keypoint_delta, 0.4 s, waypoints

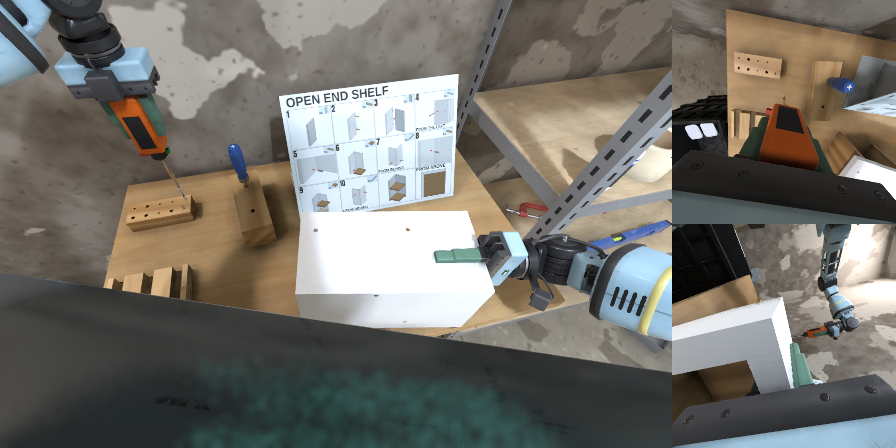R 182 466 268, -100 0 -2, 0 -100 0, 18. L -330 323 445, -1 100 0, 99 1 16, 42. Base. Head 9 53. Camera 627, 0 80 60, 100 0 0

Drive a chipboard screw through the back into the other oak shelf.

R501503500499479500500513499 L640443464491500493510500506 B500500500
